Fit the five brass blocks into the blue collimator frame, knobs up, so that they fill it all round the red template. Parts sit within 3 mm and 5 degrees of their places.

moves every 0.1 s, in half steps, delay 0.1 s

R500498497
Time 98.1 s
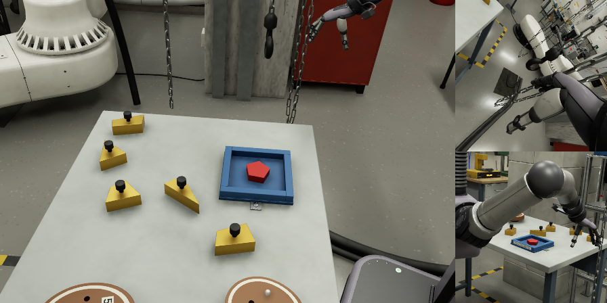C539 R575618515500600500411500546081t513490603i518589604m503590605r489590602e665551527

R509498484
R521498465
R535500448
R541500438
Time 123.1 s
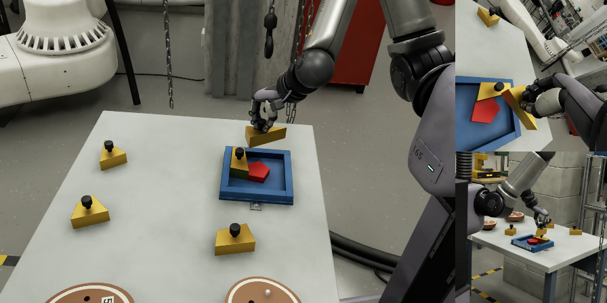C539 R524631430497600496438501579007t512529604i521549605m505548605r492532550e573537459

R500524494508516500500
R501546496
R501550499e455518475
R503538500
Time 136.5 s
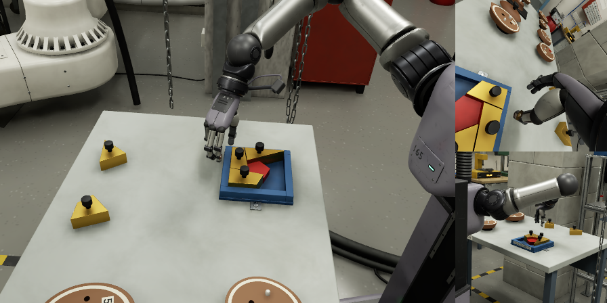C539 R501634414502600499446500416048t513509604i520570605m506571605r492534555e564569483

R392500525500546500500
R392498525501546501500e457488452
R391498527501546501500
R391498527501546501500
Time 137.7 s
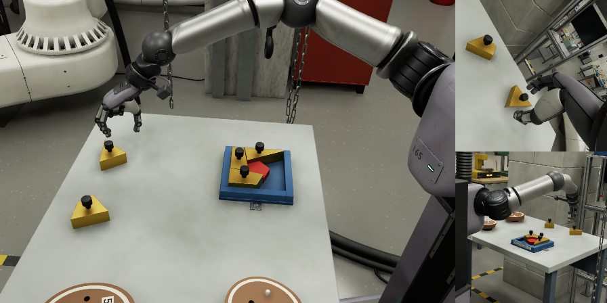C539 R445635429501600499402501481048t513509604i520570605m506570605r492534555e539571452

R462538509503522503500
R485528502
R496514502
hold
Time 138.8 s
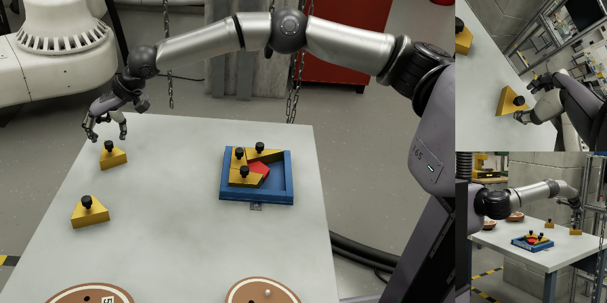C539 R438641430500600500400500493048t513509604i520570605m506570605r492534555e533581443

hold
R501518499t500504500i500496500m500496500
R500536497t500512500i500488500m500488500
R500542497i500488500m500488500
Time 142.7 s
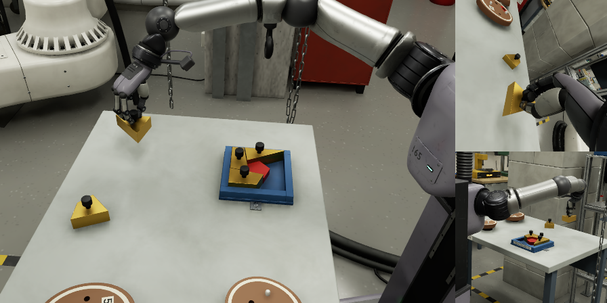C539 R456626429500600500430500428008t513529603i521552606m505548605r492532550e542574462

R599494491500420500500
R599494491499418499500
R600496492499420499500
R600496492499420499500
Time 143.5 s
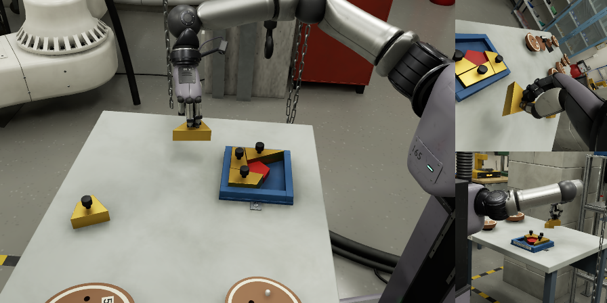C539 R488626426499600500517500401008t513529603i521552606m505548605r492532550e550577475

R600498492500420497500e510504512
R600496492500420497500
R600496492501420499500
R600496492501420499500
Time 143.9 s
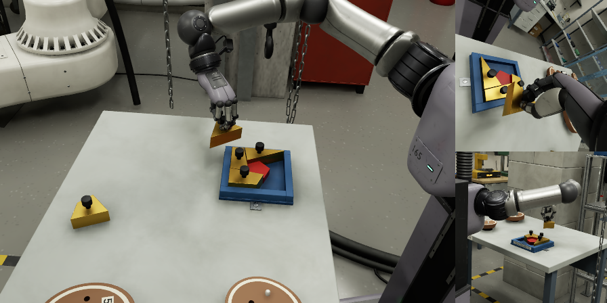C539 R504626425499600499560500420008t513529603i521552606m505548605r492532550e552578477

R599496493504420498500
R597498492504420498500
R595500492506422497500
R590506491506428497500
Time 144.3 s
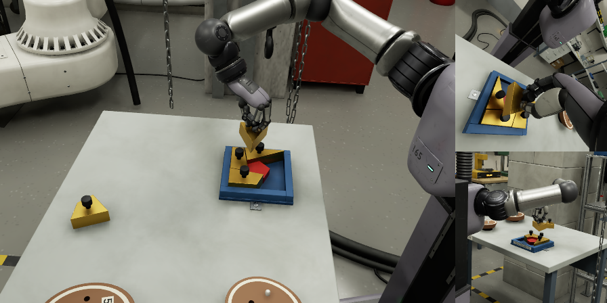C539 R520626424499600501590501456008t513529603i521552606m505548605r492532550e554577478

R572516493507444498500
R554524495506462500500
R531518496504480498500
R515508498
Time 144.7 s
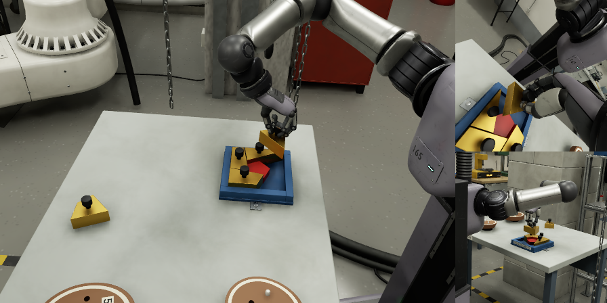C539 R532630423499600504599501487008t513529603i521552606m505548605r492532550e554577478

hold
hold
hold
R503496497500498497500
R501500496498496493500
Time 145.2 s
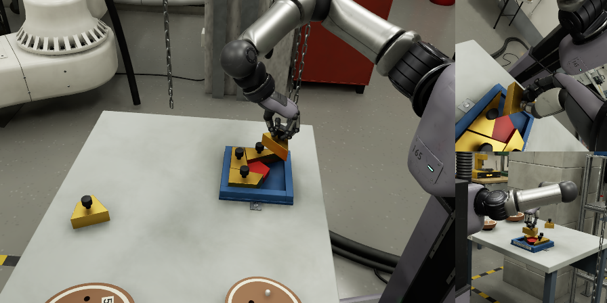C539 R533630423500600505599500488008t513529603i521552606m505548605r492532550e554577478

R501522496
R501546496
R503548497501498499500
R503538497
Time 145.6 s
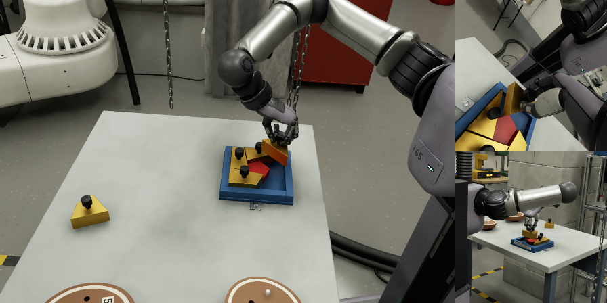C539 R533636423503600504599497490008t513529603i521552606m505548605r492532550e552578477

R503530497
R503530497e496518502
R503528500
R503526500
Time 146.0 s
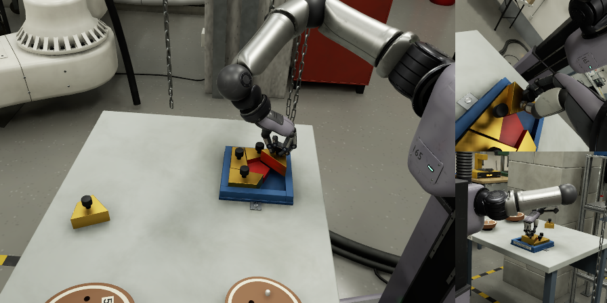C539 R533642423503600505600497491008t513529603i521552606m505548605r492532550e551580476

R501522499
R503518497
hold
hold
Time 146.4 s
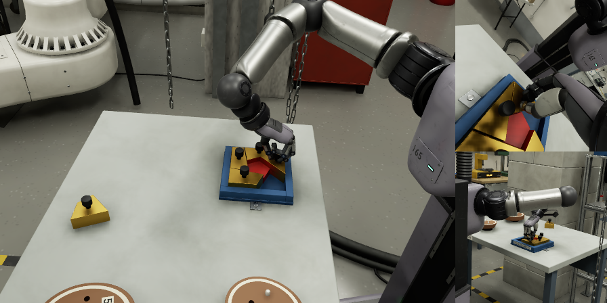C539 R533647423503600504600497491008t513529603i521552606m505548605r492532550e550583476

hold
R500502500500502500500t501511496i499495498m500496498
R499502499500506500500t500504499i500498500m500499500
Rt500499500i500501500m500501500
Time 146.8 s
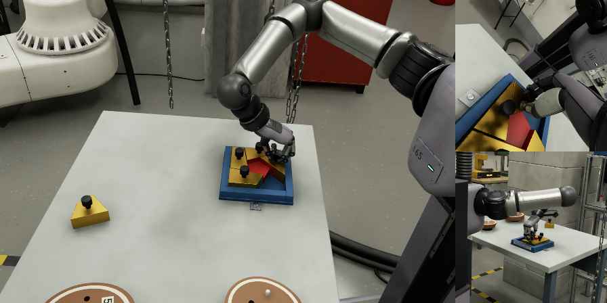C539 R533647423503600504599497489009t513529603i521552606m505548605r492532550e550583476

Rt500498500i500502500m500502500
R500502500t500497500i500504500m500504500
R500500500t500496500i500505500m500505500
R500488500t500485501i499514500m500516501r500501503
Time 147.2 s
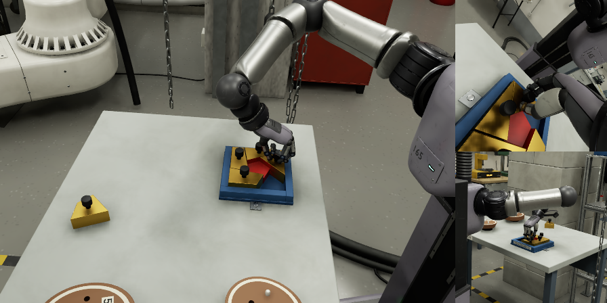C539 R532647423503600504599497488012t513527603i521554605m504551605r492532550e550583476

R501470499t500476501i499520499m500523500r500501504
R501444499t500483500i499514499m501518499
R503420497t500492500i500505500m501507500r500501503
R501402499t501500500r500501502
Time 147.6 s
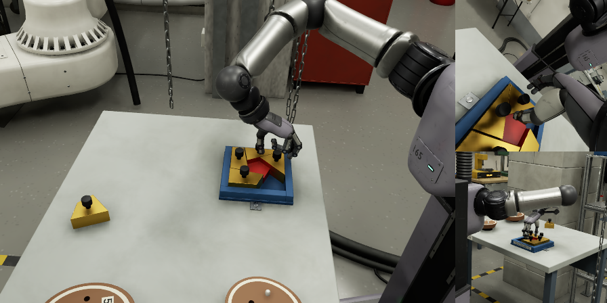C539 R532639423503600504599497488052t512507604i520572605m505572605r492533554e551580477

R501390499t500501500r500501502
R501390499t500501500i500499500m500498500
R503398497m500499500
R503418497
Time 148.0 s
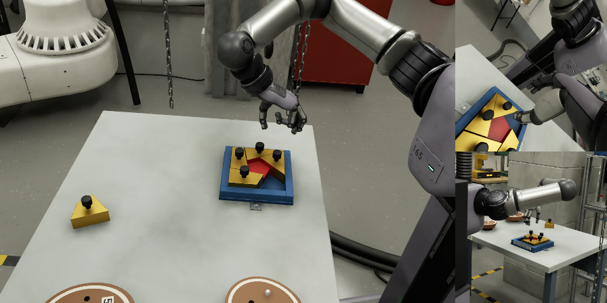C539 R532623423503600504599497488049t513508604i520570605m505570605r492534555e553576477

R501440499
R501466499
R501484499
hold
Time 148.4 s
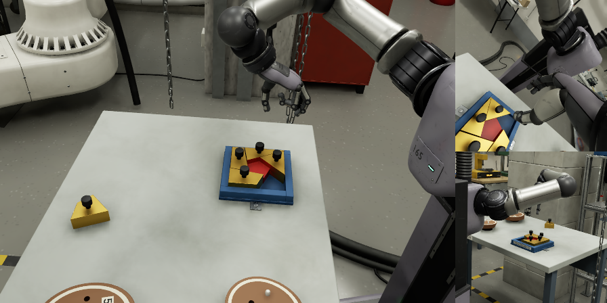C539 R533614423503600504599497488049t513508604i520570605m505570605r492534555e554572476

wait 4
R500500497
hold
hold
B500501505
B501503518
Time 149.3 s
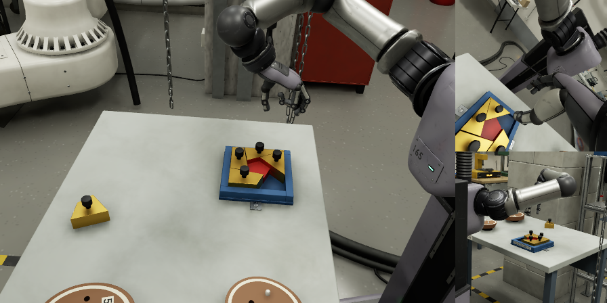C539 R532614422503600504599497488049t513508604i520570605m505570605r492534555e554571476

B502505536
B502508551
B503509558
B503509556
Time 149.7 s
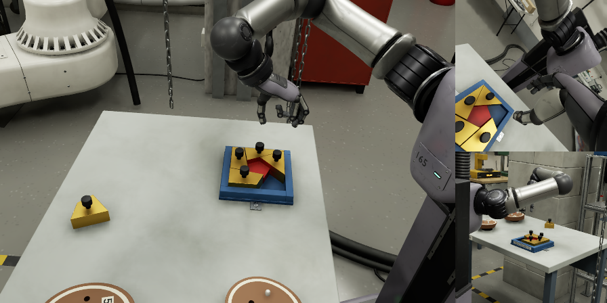C539 R529614409503600505600497500049t513508604i520570605m505570605r492534555e546571467

B502507547
B501505532
hold
hold
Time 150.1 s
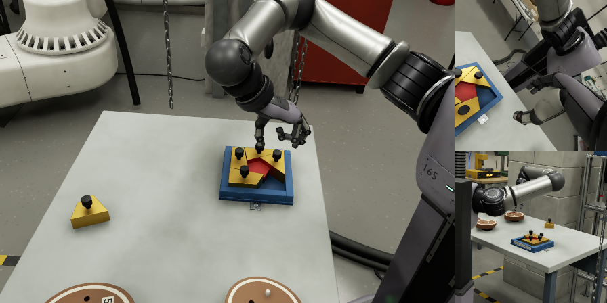C539 R528614394502600505599497512049t513508604i520570605m505570605r492534555e536571452

hold
hold
hold
R500500497500502500500
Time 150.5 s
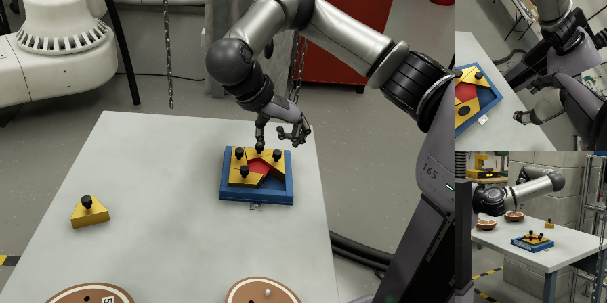C539 R528614395502600505599497512049t513508604i520570605m505570605r492534555e536571452

R486502498500510500500
R470504497500524500500
R450506492500542500500
R435510491500558500500
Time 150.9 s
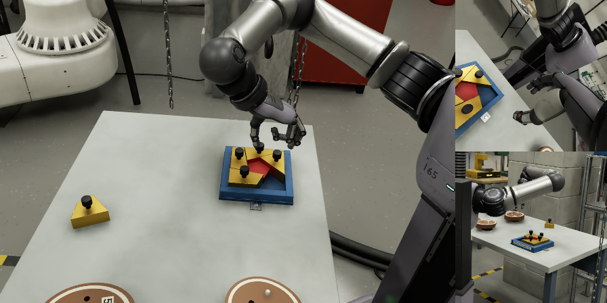C539 R524614394503600505600497503049t513508604i520570605m505570605r492534555e536572452

R425512490500572500500
R419514490500578500500
R416512490501582501500
R416512490501582501500
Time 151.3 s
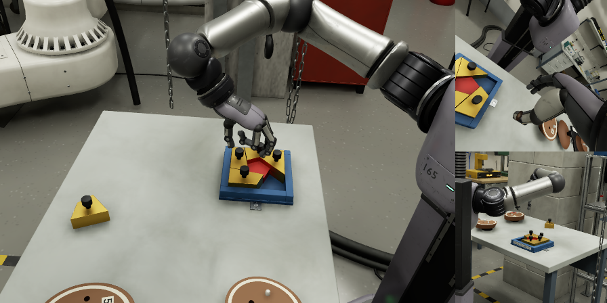C539 R512616393505600503593496463049t513508604i520570605m505570605r492534555e536573451

R415512489501582501500
R416514490499582501500
R416514490499582501500
R415514492499584501500
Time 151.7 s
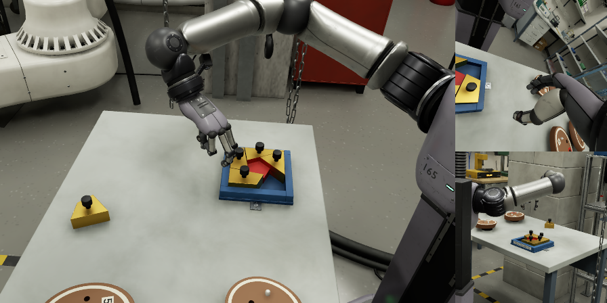C539 R497619391506600501565497424049t513508604i520570605m505570605r492534555e535574451

R413512491500584500500e499510501
R415512489501582501500e499506499
R415512489501582501500e497506497
R416512490501582501500
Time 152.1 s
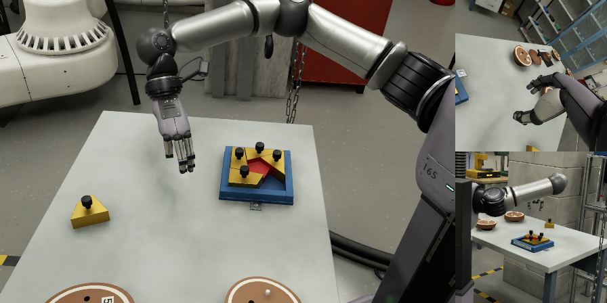C539 R482621390506600499521497402049t513508604i520570605m505570605r492534555e535575451

R417514489499582501500
R417514489499582501500
R417516489500582503500
R417518489500582503500
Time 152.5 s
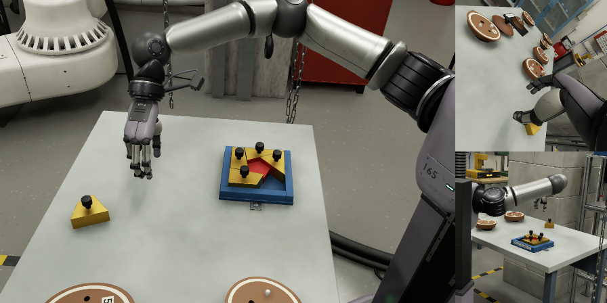C539 R467624389505600496473497404049t513508604i520570605m505570605r492534555e534575449

R419522490500582503500
R420526489501584501500
R422530490503584500500
R425536487504582501500
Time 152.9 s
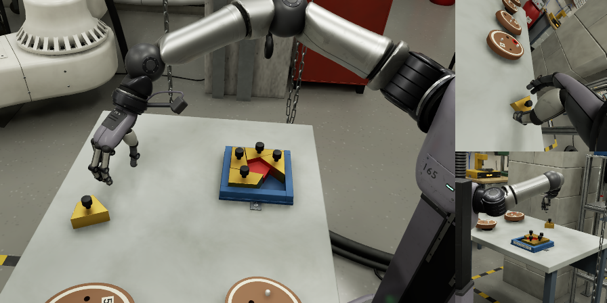C539 R451629387502600495427498432049t513508604i520570605m505570605r492534555e531571440

R432542488506580500500
R439546490506574500500
R450546492506560500500
R463542493507542501500
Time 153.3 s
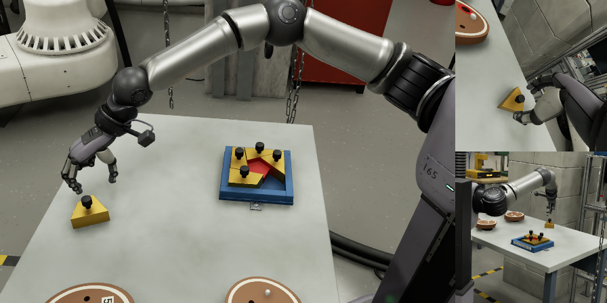C539 R441636386502600497406501466049t513508604i520570605m505570605r492534555e528570427

R479528494506524500500
hold
hold
R503498500
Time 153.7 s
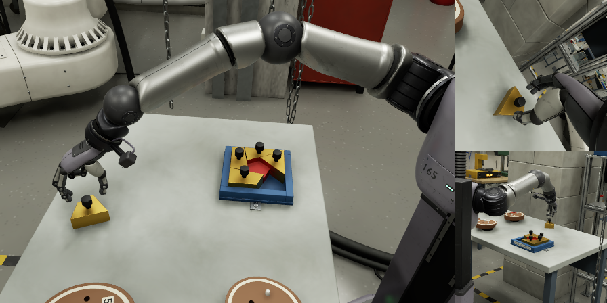C539 R437641385502600499402502480049t513508604i520570605m505570605r492534555e526574418

hold
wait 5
R503516500500500503500t500509500i500492500m500491500
R501536501502500504500t500513500i500488500m500488500
R501542501i500488500m500488500
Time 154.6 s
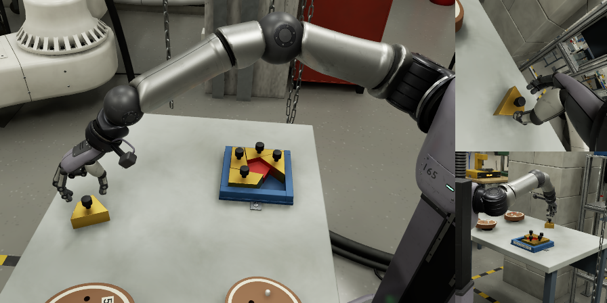C539 R437641386501600499402501480046t513510604i520569605m505568605r492534555e526574417

R503534500t500510500i500487500m500487500
R501518499t500510500i500488500m500488500
Rt500509500i500494500m500494500
Rt500502500m500498499
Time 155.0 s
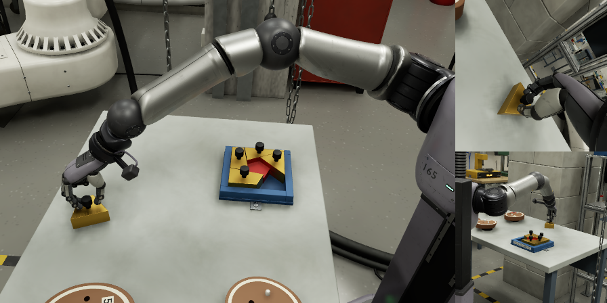C539 R437647386500600500402500480017t513524604i520553606m506553606r492534555e525577417

Rt501504498i499496498m500497497r500500499
R503494500t501510496i498493497m499493496r500500497
Rt502515494i498491497m499491496
Rt501512495i499493497m499493497
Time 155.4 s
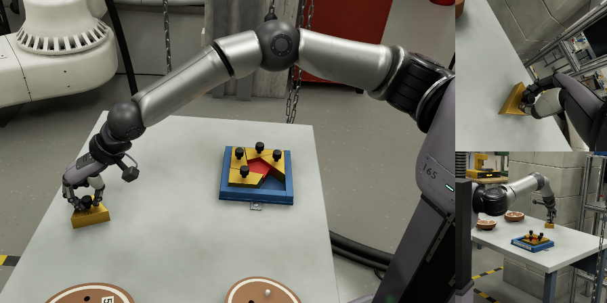C539 R437648386500600500402500480012t513526604i520551605m505551605r492534554e525577416

R503490500t501513495i499493497m500495498r500500498
Rr500500498
Rt501514496i498491498m500493498r500500498
Rr500500498
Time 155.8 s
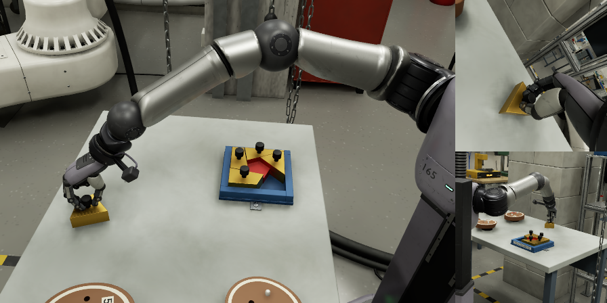C539 R437648386500600500402500480009t513528603i520550604m505549604r492534551e525577417

hold
Rt502514495i498490496r500498499
hold
R504492498
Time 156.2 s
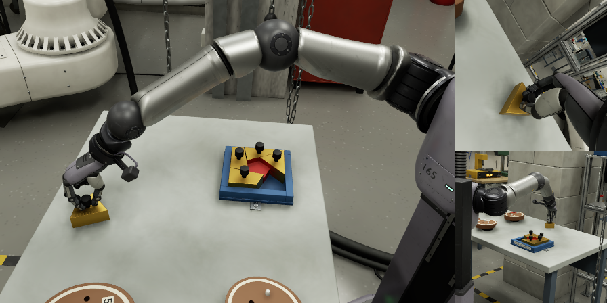C539 R437648386500600500402500480008t512528604i520550606m505547605r492533550e525577417

hold
Ri499492498
Rm500497499
hold
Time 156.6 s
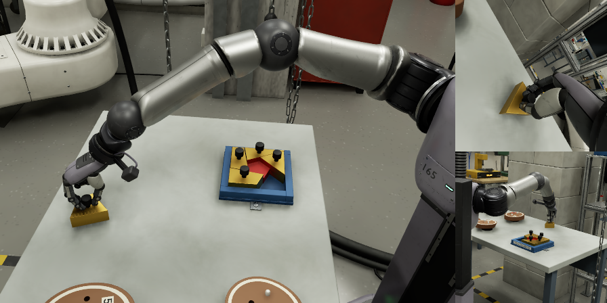C539 R437648386500600500402500480008t512528604i520549605m505547605r492532549e525577417

hold
hold
hold
R504476498
R504454498501502501500e506482508
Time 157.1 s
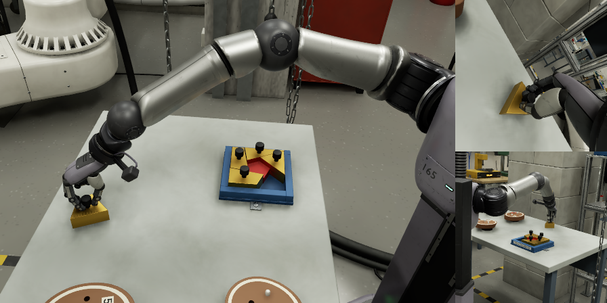C539 R437648386500600500402500480009t512528604i521550606m505548606r492532549e525577417

R504422498501508501500
R508394500500520500500
R531390502500540500500
R557402509500558500500
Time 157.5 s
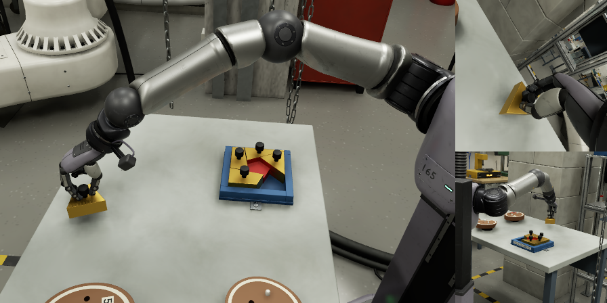C539 R437639386500600500401500484009t512528604i521550606m505548606r492532549e526572417

R584434518501572501500
R601458526501578501500
R610480531501582501500
R613488534500582500500
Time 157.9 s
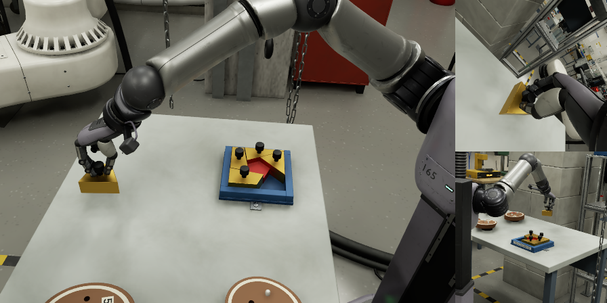C539 R450626388500600500403500526009t512528604i521550606m505549606r492532549e540550406

R614492532500582500500e567450434
R616494531500582500500e563462441
R616496531503582500500e559470448
R616496528503580500500
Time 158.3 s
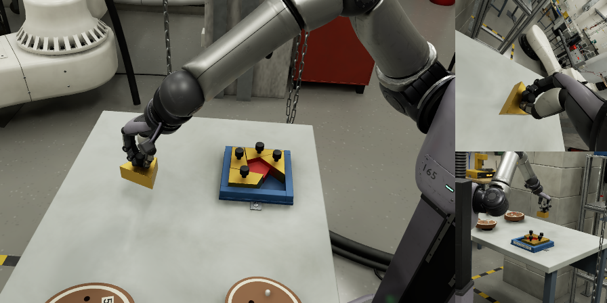C539 R467626393500600499422500563009t512528604i521550606m505549606r492532549e548543397

R616496528501580499500
R617496527501580499500
R617496527501580499500
R617496527501580499500e532482495
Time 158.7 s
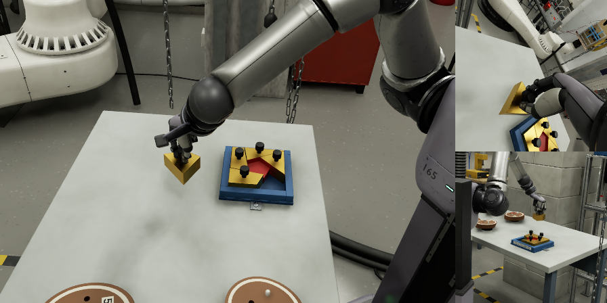C539 R485626398499600500460500591009t512528604i521550606m505549606r492532549e558540390

R617496527500580497500e526480513
R617498527500580497500e523480516
R617498527500580500500e530484506
R617498524501580501500e535484500
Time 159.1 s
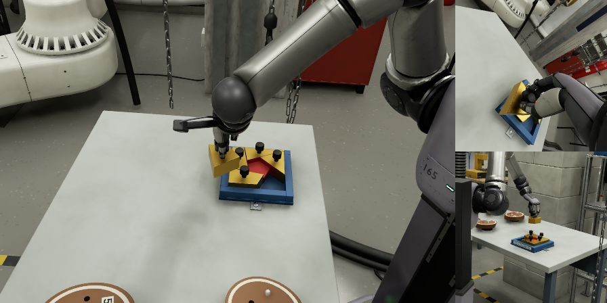C539 R507626403499600500511500599009t512528604i521550606m505549606r492532549e565535390

R614500524503576503500e534486499
R606506521504570501500e530490497
R584516518504554501500
R560524512503536503500
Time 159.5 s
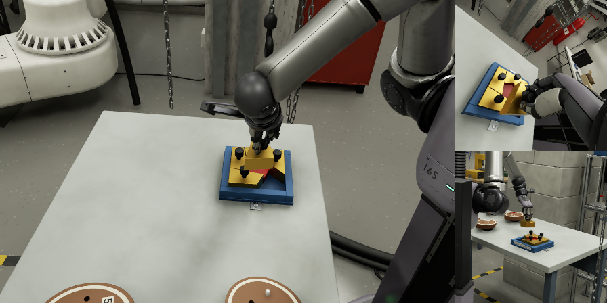C539 R523626407498600502548499588009t512528604i521550606m505549606r492532549e570534390

R534520504501520501500
hold
hold
hold
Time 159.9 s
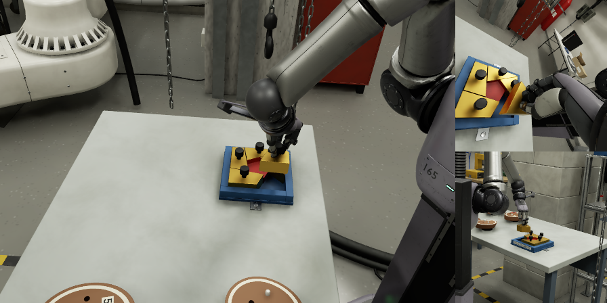C539 R530630408497600504562499579009t512528604i521550606m505549606r492532549e571534388

hold
R501496499498498496500
R500500500498496493500
R500524500
